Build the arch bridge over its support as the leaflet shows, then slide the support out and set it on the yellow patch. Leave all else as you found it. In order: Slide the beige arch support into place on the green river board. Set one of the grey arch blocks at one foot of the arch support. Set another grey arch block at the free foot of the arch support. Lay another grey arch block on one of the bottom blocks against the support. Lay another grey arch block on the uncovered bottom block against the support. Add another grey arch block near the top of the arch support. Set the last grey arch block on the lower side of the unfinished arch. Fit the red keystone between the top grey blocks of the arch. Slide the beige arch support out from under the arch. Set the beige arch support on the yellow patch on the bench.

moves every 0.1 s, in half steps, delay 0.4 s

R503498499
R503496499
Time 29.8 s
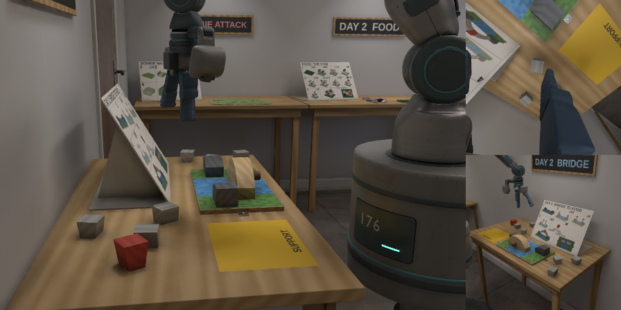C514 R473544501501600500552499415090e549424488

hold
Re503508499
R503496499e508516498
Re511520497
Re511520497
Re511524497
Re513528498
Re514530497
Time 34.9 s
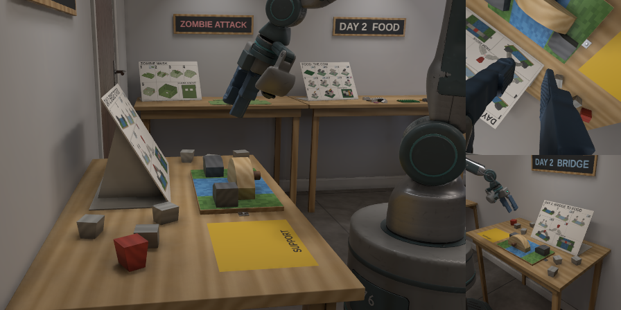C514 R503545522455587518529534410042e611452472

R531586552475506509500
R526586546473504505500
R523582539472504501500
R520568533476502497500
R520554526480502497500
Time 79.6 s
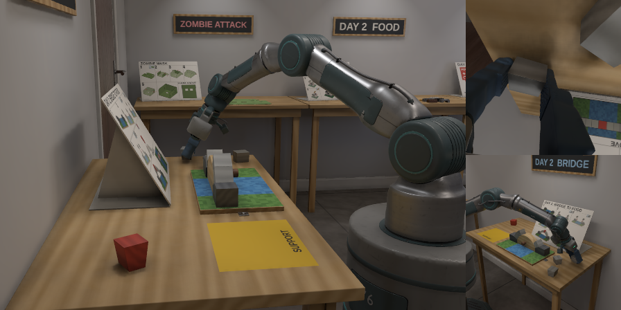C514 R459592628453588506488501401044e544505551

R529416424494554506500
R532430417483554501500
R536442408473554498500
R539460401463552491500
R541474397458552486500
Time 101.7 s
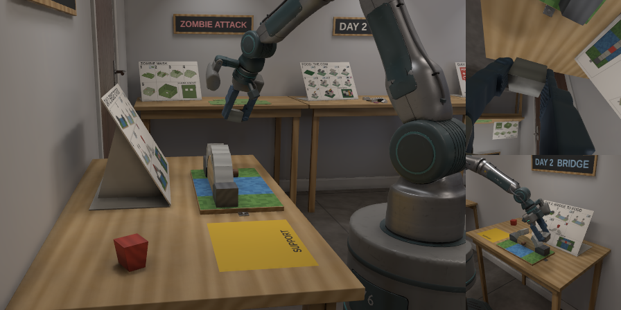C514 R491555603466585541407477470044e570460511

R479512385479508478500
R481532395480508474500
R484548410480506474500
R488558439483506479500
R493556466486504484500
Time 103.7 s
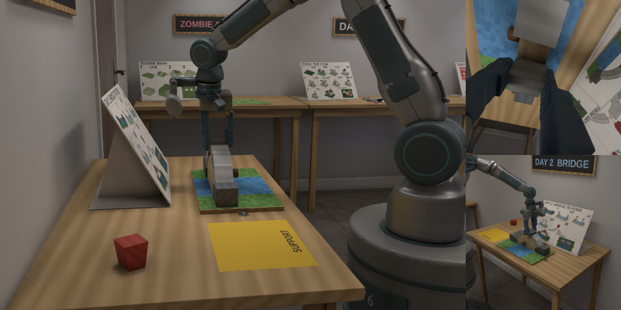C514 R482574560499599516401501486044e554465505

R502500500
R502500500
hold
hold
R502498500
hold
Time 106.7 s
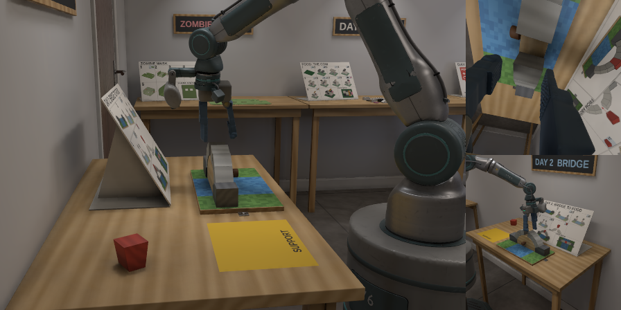C514 R481562557497599516401499488059e560461501

R473520391486526533500
R472524390481528532500
R472524389476528528500
R473526389472526523500
R473528389470526519500
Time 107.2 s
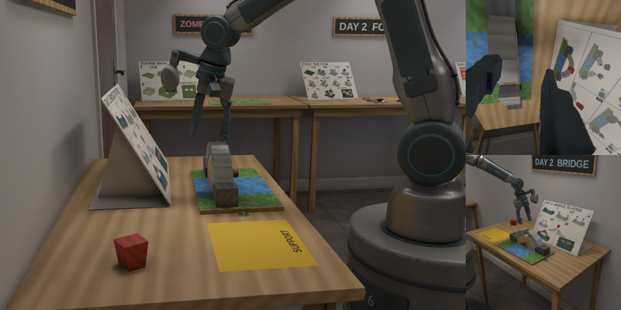C514 R474560531472595515405470510059e571455489

R475528390469526514500
R475528390466526511500
R477530388463524505500
R478530388462522499500
R477530387460522495500
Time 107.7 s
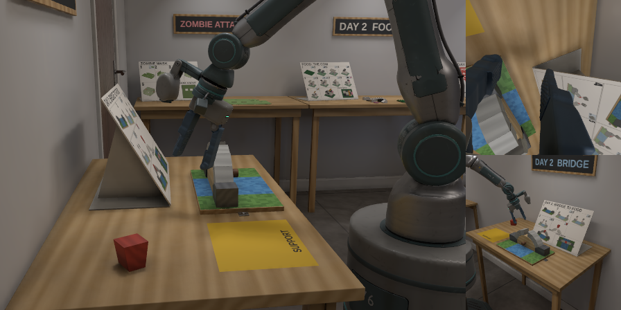C514 R466567503455589505419457541059e571455484

R478528388461520492500
R479526394465518489500
R482524403469514487500
R485518420472510488500
R490514438479508491500
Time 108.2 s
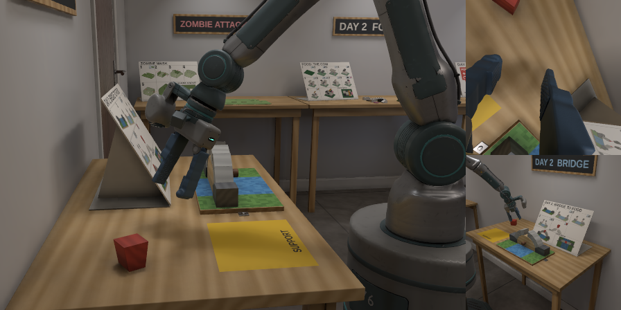C514 R460575474453587487432474569059e561458479

R492506458487504494500
R496502473493502497500
R499500489
hold
hold
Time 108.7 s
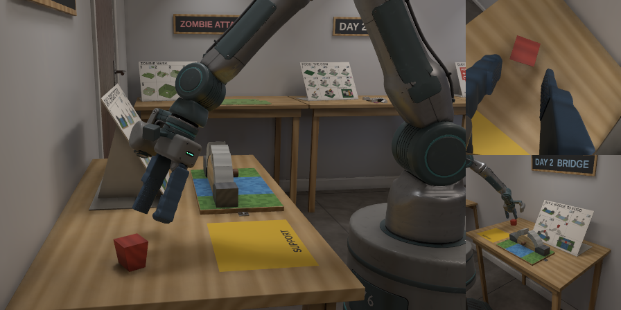C514 R455581453460587472439498580059e552462476

hold
R498506496
R493518492
R485534486498500499500
R481542485
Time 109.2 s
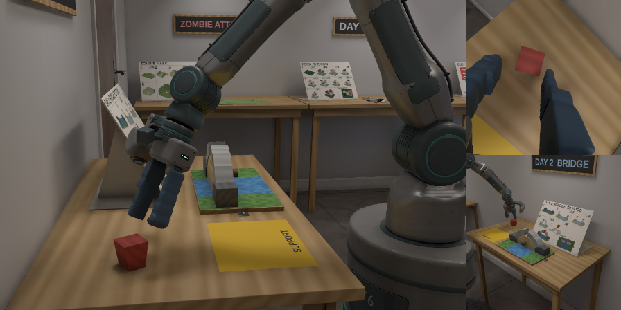C514 R455581451460587470440500580059e552462475

R481540486
R487532488
R493520490
R496512495
R501504496
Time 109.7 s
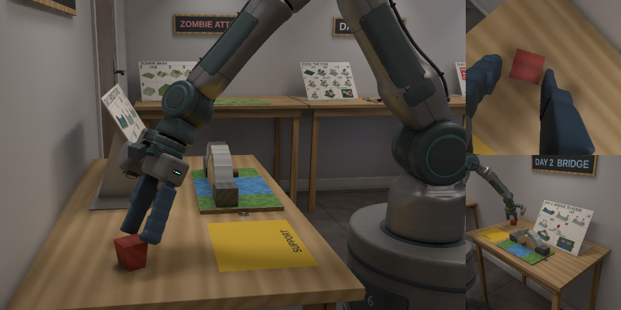C514 R450590448461587469440501580059e543467474

R505500494
R505498494
hold
hold
R503498500500500500477
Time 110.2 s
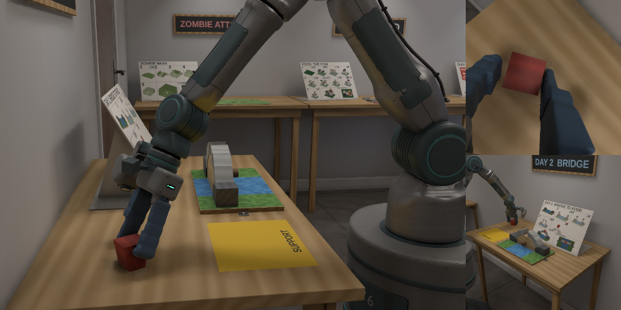C514 R449594446461587469440501580059e540469473

hold
hold
hold
hold
hold
hold
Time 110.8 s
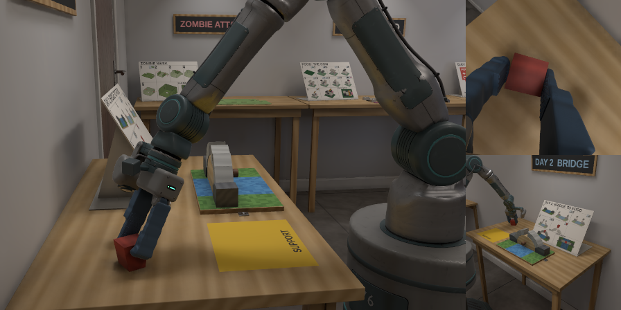C514 R449594446461587469440501580044e540469473

hold
R503484500
R502468504503498502500
R508446523512496507500
R513432545523492513500
R521430572531488515500
R526440591535486515500
R527448602535484513500
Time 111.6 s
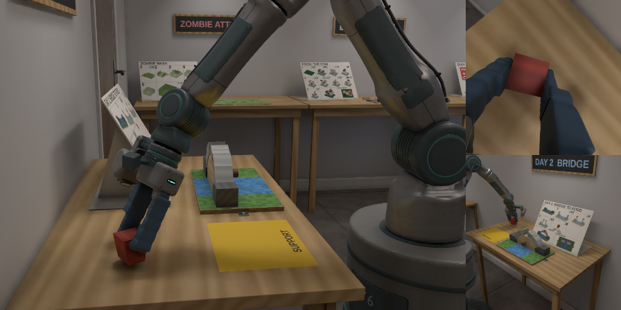C514 R450589448460587472439497579044e544466473

R528452605535482509500
R532456607534480504500
R533458608530478501500
R533460607527476498500
R535462606521474493500
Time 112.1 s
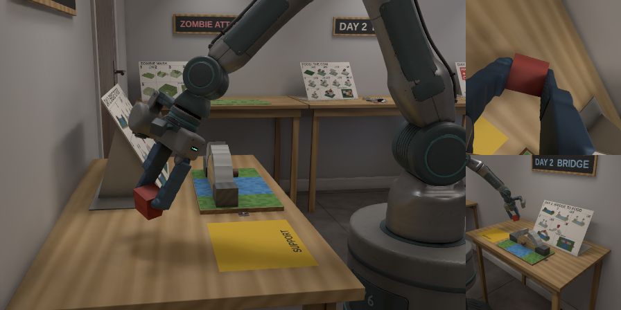C514 R456574470451587491431468564044e561458478

R535462605514470489500
R535462604509470485500
R537466604504468482500
R537466602498466480500
R537468602490466478500
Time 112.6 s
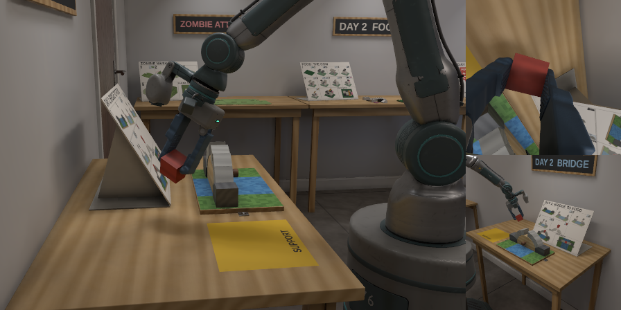C514 R464563497455589497417459539044e572455484

R537468601485466474500
R539470600478466473500
R540474599472466474500
R539480595469468477500
R537486587470470477500
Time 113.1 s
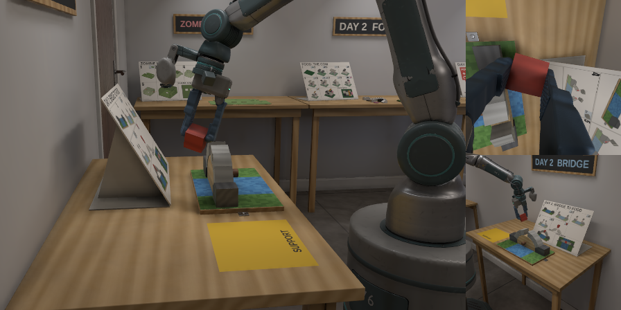C514 R473555524475595482404477513044e567457495

R530500568473476482500
R521514550477482486500
R513520526485490492500
R507518509493496495500
R504508499
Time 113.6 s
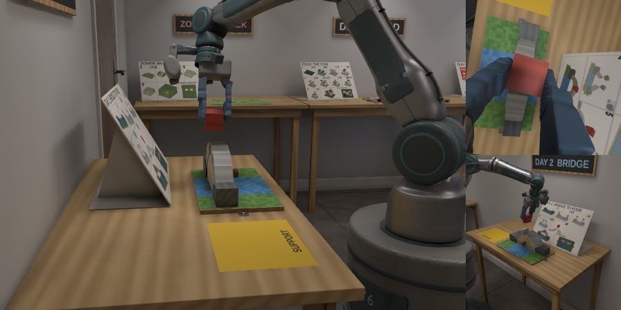C514 R482551547502590456401497489044e552470517

hold
hold
hold
R502508500500498500500
R502518498
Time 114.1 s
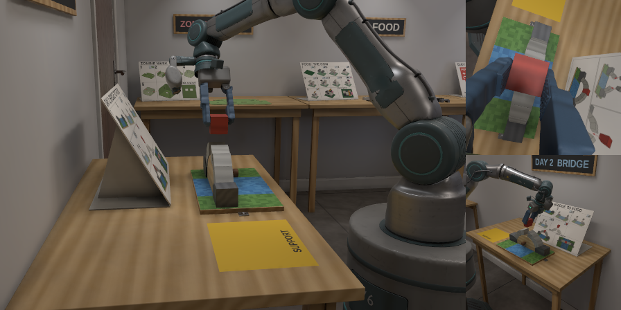C514 R483555551508586450401500485044e547476522

R500528498
R502530498
R502530500
R504530501
R502528498
R502524498
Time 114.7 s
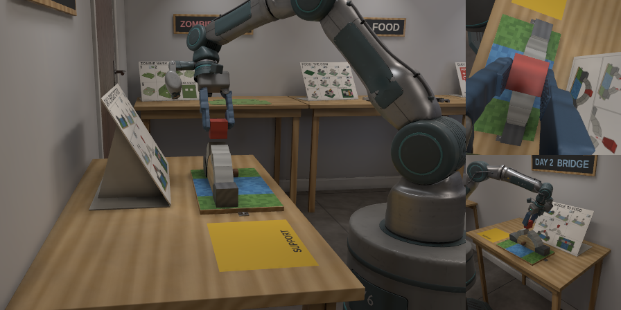C514 R483559551509586450401501484044e546477523

R502518498500500500500
R504514501
R502510500
R502506500
R502504500
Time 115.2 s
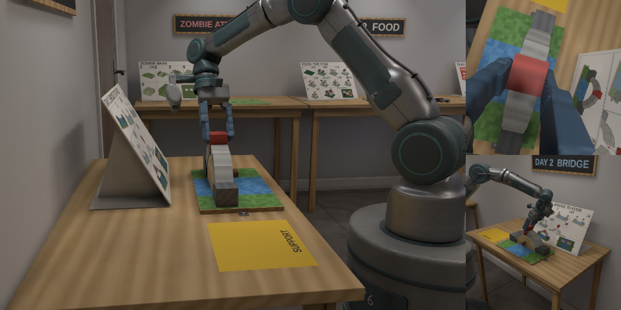C514 R483567550509586450401501484044e545479524

hold
hold
hold
R502500500500500500515
hold
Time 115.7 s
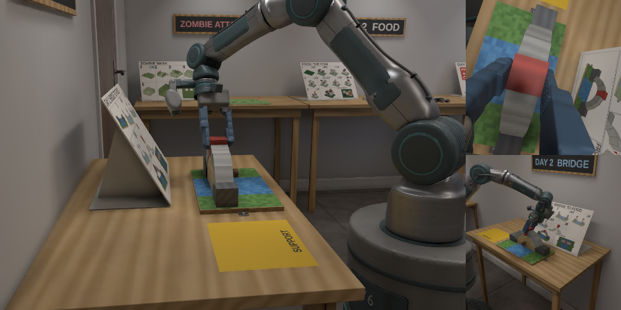C514 R483570551509586450401501485044e544480525

hold
hold
hold
R500496498
R498492502
R497482508
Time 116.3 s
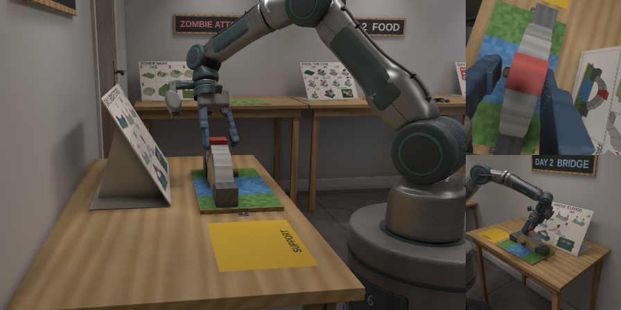C514 R483570551509586450401501485059e544480525

R501464516499496504500
R506444523502490510500
R522438516506482523500
R541446498511470537500
R557460480515460545500
R559472473517456545500
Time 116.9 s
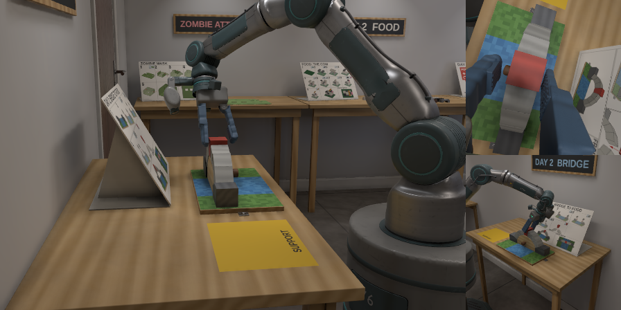C514 R482565553508586450402499483059e545479525

R557484473520454544500
R554492475522454543500
R554500477523454541483
R552512480525454540500
R542528487529456539500
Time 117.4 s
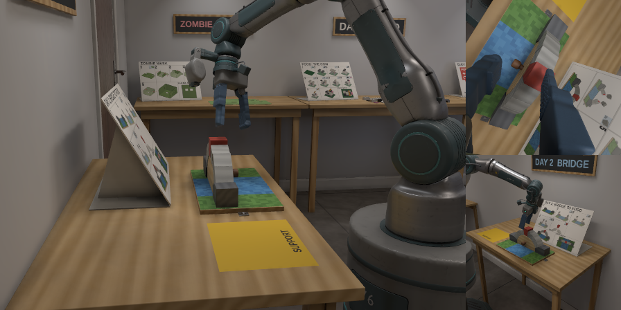C514 R493555551490591460417470452059e565462512

R528544497530456537500
R513556506534456535500
R500562513536456535500
R494560516537458532500
R490558516536462528500
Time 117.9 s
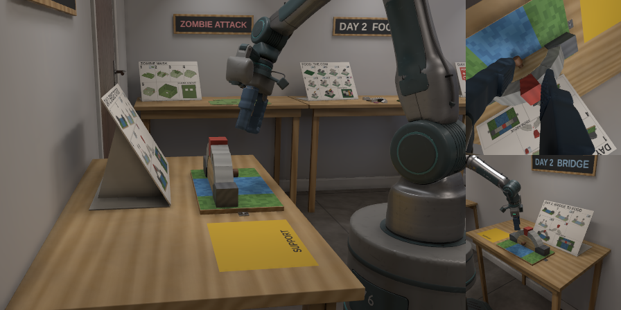C514 R505559546469591474458462417042e580455499

R493552514532468524500
R499542512526474519500
R506532508520480513500
R510520502516488509500
R508510499510494505500
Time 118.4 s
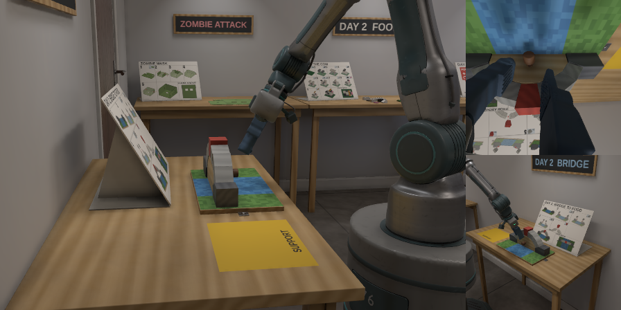C514 R504575549450586486501485401042e579456504

hold
hold
hold
R496504499
R490512499
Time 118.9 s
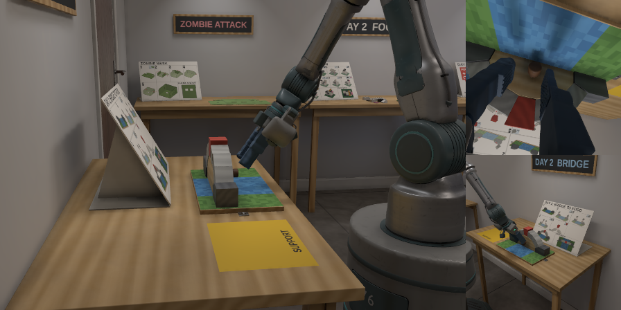C514 R505582551444582492514500401042e578457506

R484522496500498500500
R481528495
R481528495
R484522497500500502500
R490514496
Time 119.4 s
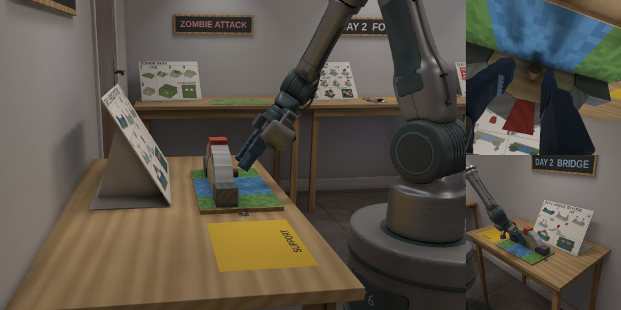C514 R503585551444582491515500401042e575458508

R494508499
R496502501
R497500506
hold
R502498502
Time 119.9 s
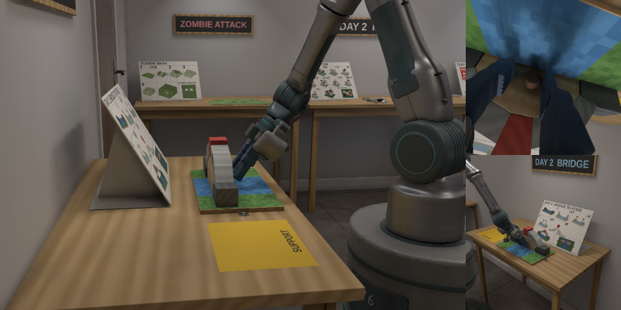C514 R499591550443582491515499401042e570461512

hold
R502498500500500500473
hold
hold
hold
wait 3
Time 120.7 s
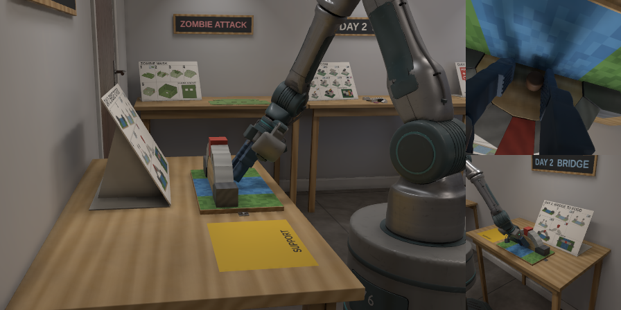C514 R498591551443582491516499401042e570461513

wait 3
R502496498500500500490
R504496499
R506496499
R508496499
R512496502
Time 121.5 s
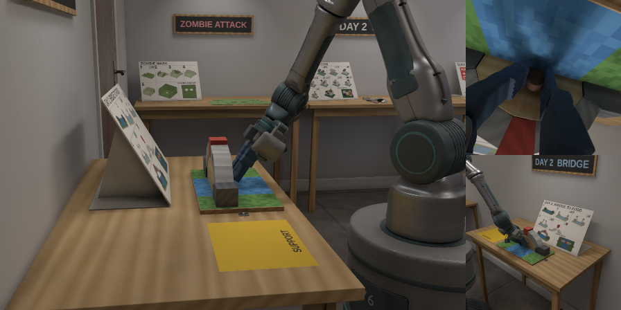C514 R498591551443582490516499401023e570461513

R516496503500498500500
R520494501
R522494502
R526496502
R530496503
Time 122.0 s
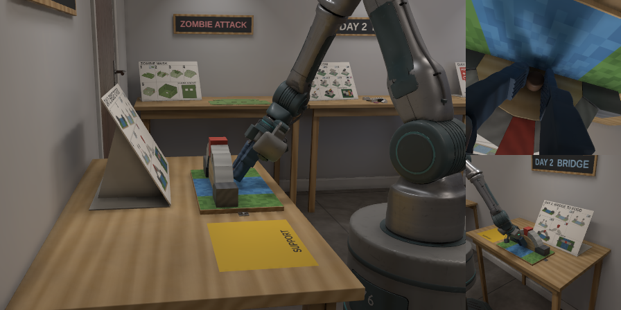C514 R500591551444582490516499401023e571461513

R534496506
R536496504
R542496505
R546496506
R549498508
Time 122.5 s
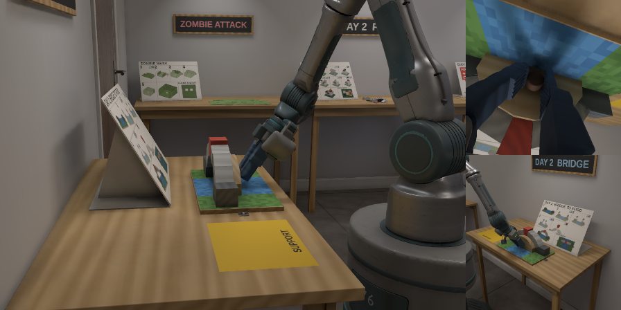C514 R506590552444582490516499401023e574460513

R548500506
R538498504
R524498502
R512498500
hold
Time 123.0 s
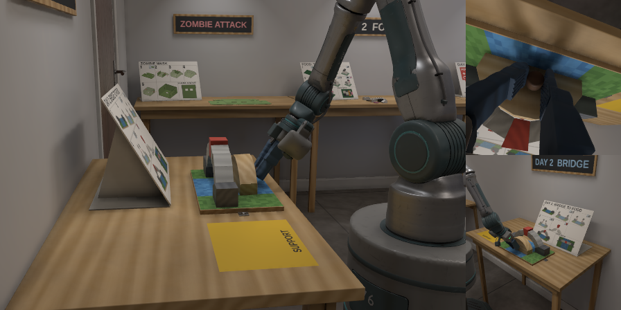C514 R517590554444582490517499401023e579459513

hold
hold
R502500500500500500536
hold
hold
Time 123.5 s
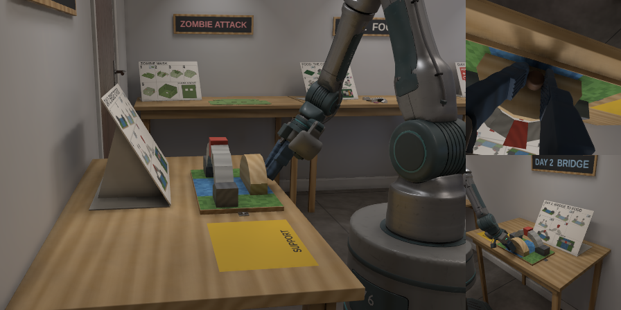C514 R521591554444582490516499401023e581459513

R500498498
hold
hold
hold
R503498496
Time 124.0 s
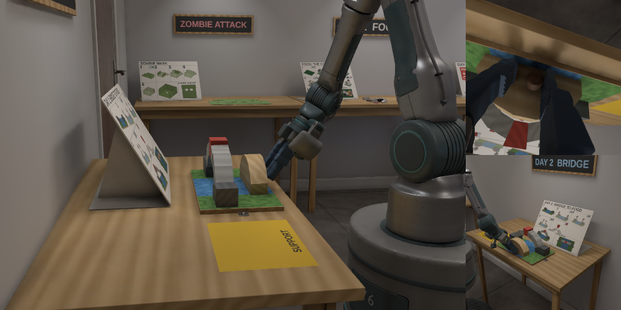C514 R521591555444582490516499401058e581459514

R507492495
R513482496
R520470501506496499500
R528458505515490496500
R526452505526480493500
R516454504538470486500
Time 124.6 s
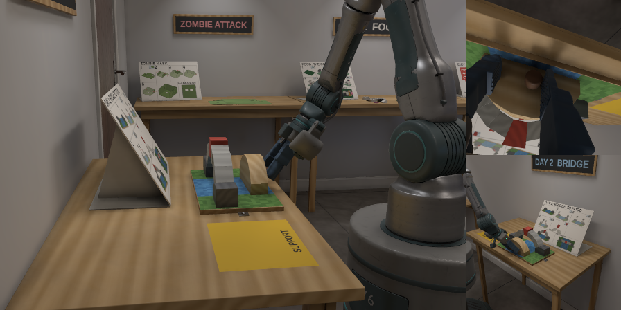C514 R522589554444582490516499401059e582458512

R506460502545462483500
R502464501548460479500
R502466501547458478500
R500466500545458477500
R499466502543458473500
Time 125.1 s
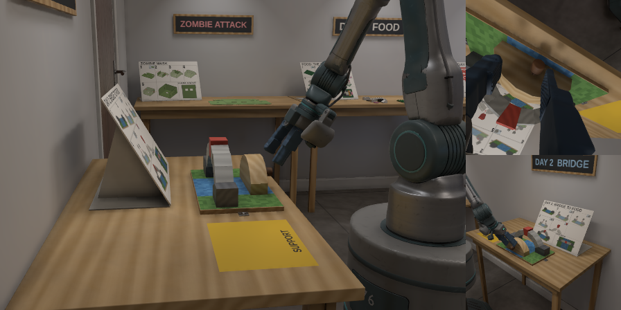C514 R527579555452588501538522410059e588453497

R497468500542458472500
R495470497541456470500
R490474493536456468500
R486484492536458466500
R482498491536458464500
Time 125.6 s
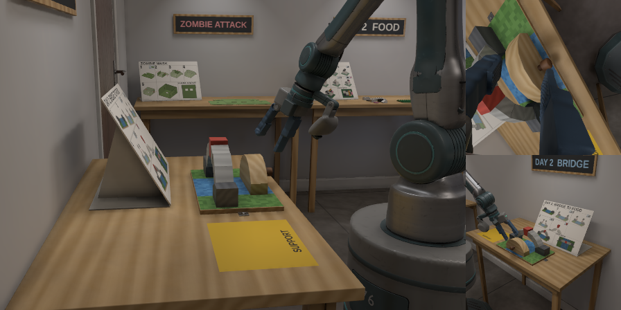C514 R526571555468592522574539445059e594451484

R484510492532460463500
R485518492529462464500
R489518494524468468500
R489514495519474474500
R492506494513482482500
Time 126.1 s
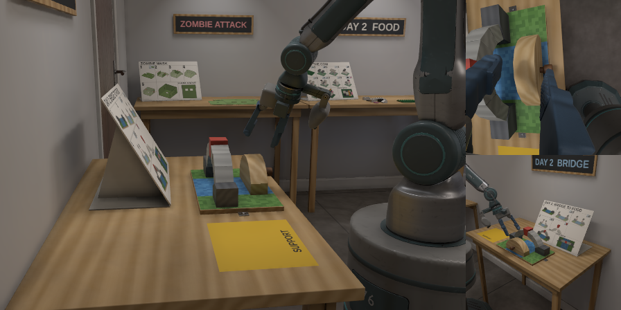C514 R522569554484589542597523489059e592451483

R496500496509488486500
R500496496505494492500
hold
hold
hold
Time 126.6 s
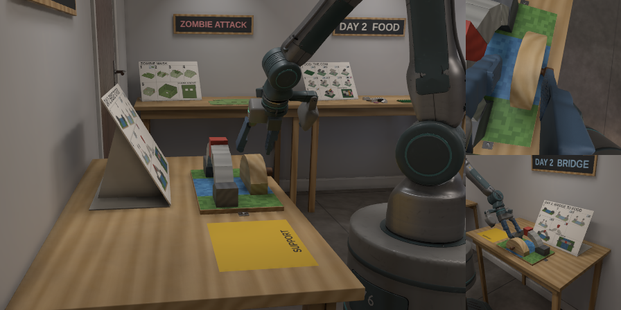C514 R519572552493584553599501512059e585452485

R501504506500498500500
R500514512
R499526520500498502500
R501534522
R501532522
R499526518
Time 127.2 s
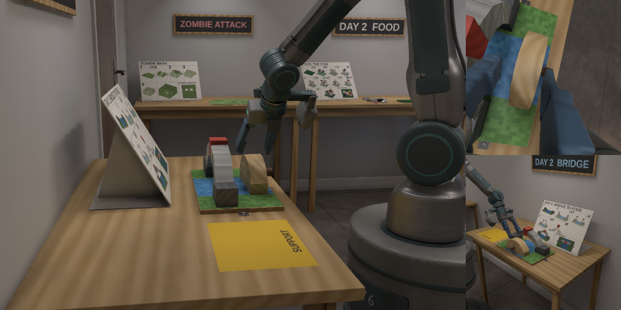C514 R519573553493584554599499514059e583453487

R500516512
R501510506
R497502504
R496500501
hold
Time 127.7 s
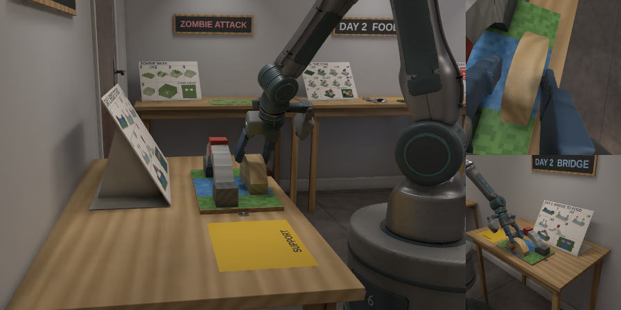C514 R518581558492584553599500514059e576454492

hold
hold
R502498500502500500477
hold
hold
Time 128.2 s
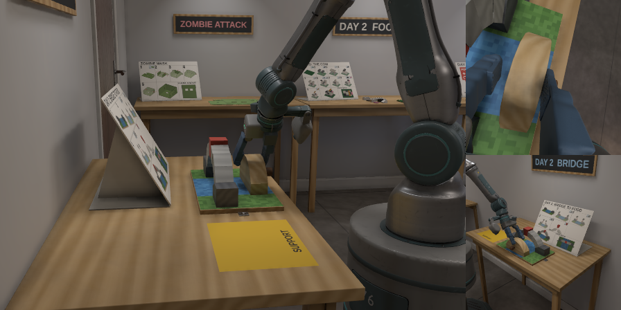C514 R517582559492584553599500514059e575455493

hold
hold
hold
R502498498
hold
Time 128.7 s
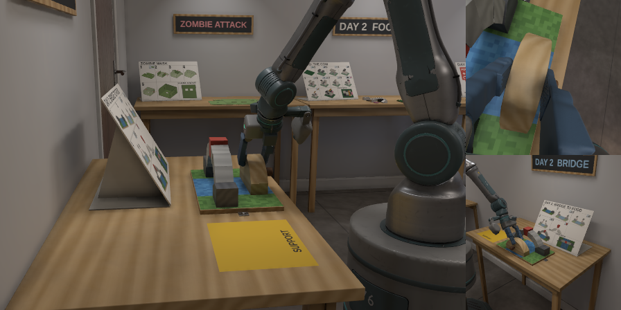C514 R517582559492584554599500515044e574455493

hold
R502482498
R503466496
R510442477500498502500
R515424454500496502500
R522422426500496500500
R521436406500494500500
R518452394498494500500
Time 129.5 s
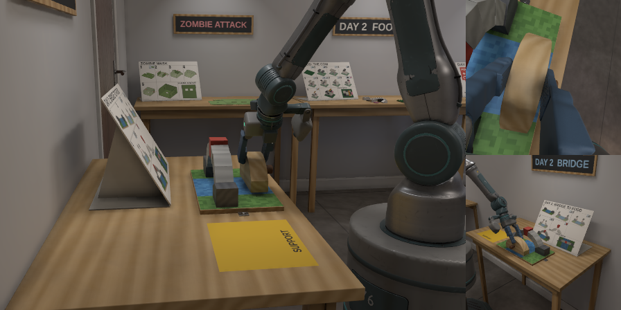C514 R517578559492584554599500515044e580453489

R514460389498494500500
R510472386498494500500
R506480383498494500500
R501488382498494500500
R497496380498494501500
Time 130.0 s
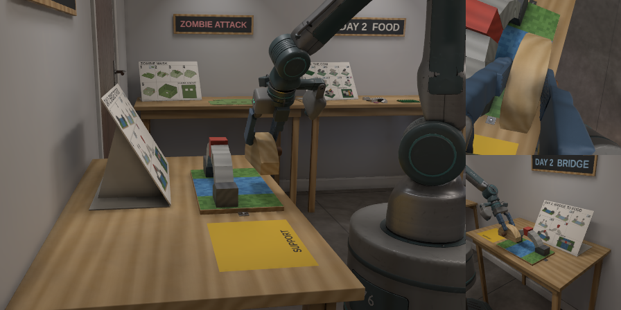C514 R522562537490584554598500519044e603451477

R492506381498492501500
R487514381498492500500
R481522385498494499500
R476532389498494499500
R473544400
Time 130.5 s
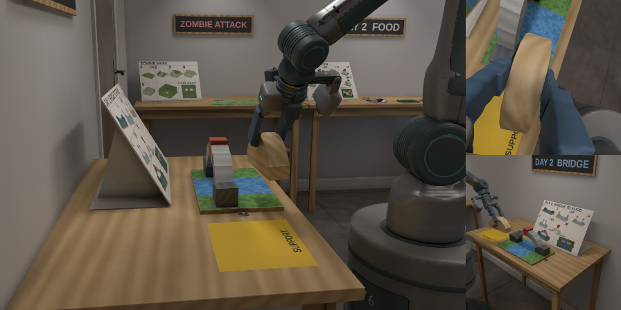C514 R522559506487583554597500525044e608452480

R472552414497496501500
R478556438497496501500
R485552462497496501500
R493540483
R498524493498498499500
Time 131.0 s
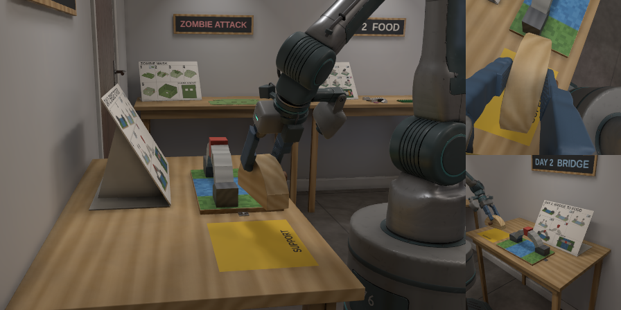C514 R516567479485583553596499530044e589452475

R501510498
hold
hold
hold
R500506500502500501500
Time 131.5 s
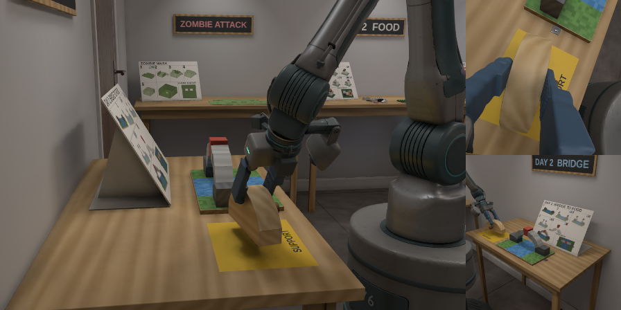C514 R513578471483584552595499532044e580453469

R500516500
R502520501502500501500
R502518501
R502516501
R502516501
R503510499
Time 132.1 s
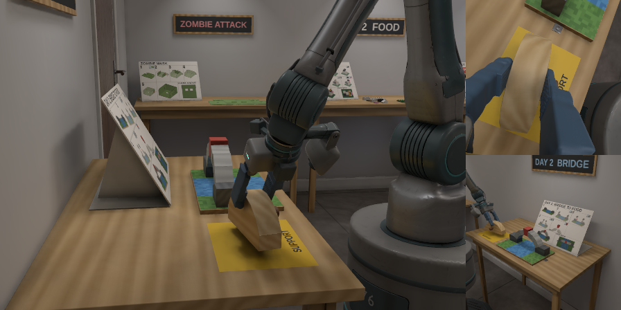C514 R513581471483584552595499532044e577454467

R503504499
R502500501
hold
R502500501500500500500
hold
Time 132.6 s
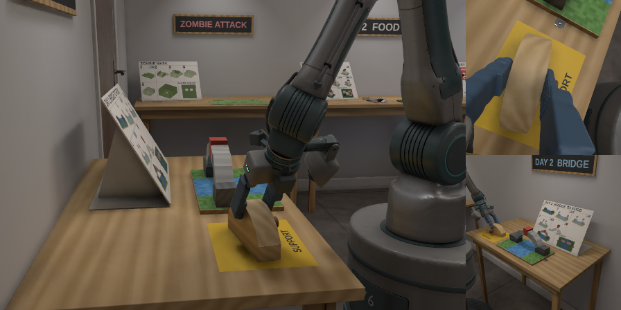C514 R513585471483583553595499532044e574455465

hold
R502496501
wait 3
R502498501499500502515
hold
R502498501500500500500
hold
